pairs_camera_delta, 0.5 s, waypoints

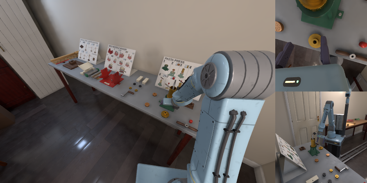R 248 92 709, 6 33 94, 99 7 -9, 72. Base. Camera 641, 0 -76 -65

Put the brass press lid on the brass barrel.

position x=-4 y=+73 z=+44 rotation rx=-1.3 ry=-7.2 rz=-5.9 | base forward=+0 left=+0 turn_left=+0.0
